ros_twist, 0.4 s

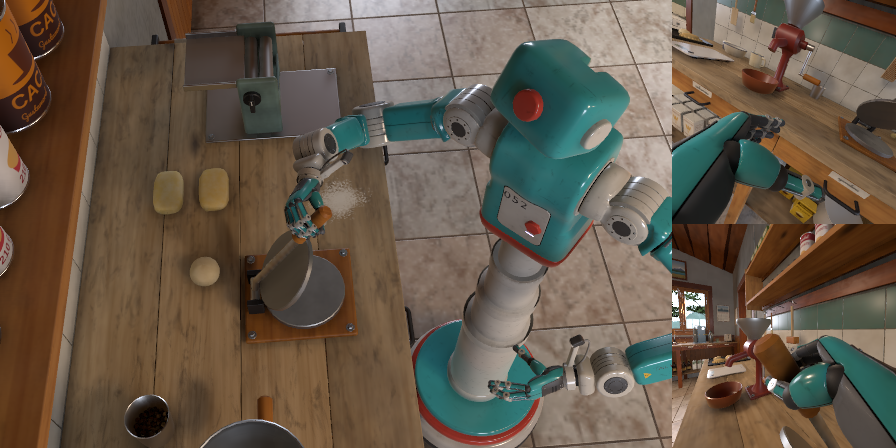R 369 -210 239, 41 85 -34, 84 -20 50, 1, tips 10 23 81, 14 35 82, 3 33 81, -9 37 80, -18 43 72. L 294 124 73, 6 -97 -25, -100 -7 2, 63, tips 10 8 81, 14 -69 82, 3 -70 83, -8 -70 80, -19 -69 68. Camera 811 231 1221, -40 -36 -84, -65 76 -2

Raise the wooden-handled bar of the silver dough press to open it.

right_twist: {linear: {x: 0.106, y: -0.102, z: 0.054}, angular: {x: 0.46, y: 0.43, z: -0.28}}
right_gripper: {position: 0.000}
right_thumb: {thumb_x: -0.001, thumb_y: -0.004, thumb_z: 0.003}
right_index: {index_x: 0.000, index_y: -0.001, index_z: 0.001}
right_middle: {middle_x: 0.001, middle_y: 0.000, middle_z: 0.004}
right_ring: {ring_x: 0.000, ring_y: 0.000, ring_z: 0.000}
right_little: {little_x: 0.003, little_y: -0.001, little_z: 0.000}
left_twist: {linear: {x: 0.001, y: 0.000, z: 0.000}, angular: {x: 0.00, y: 0.00, z: 0.00}}
left_gripper: {position: 0.063}
left_thumb: {thumb_x: 0.000, thumb_y: 0.000, thumb_z: 0.000}
left_index: {index_x: 0.000, index_y: 0.000, index_z: 0.000}
left_middle: {middle_x: 0.000, middle_y: 0.000, middle_z: 0.000}
left_ring: {ring_x: 0.000, ring_y: 0.000, ring_z: 0.000}
left_little: {little_x: 0.000, little_y: 0.000, little_z: 0.000}
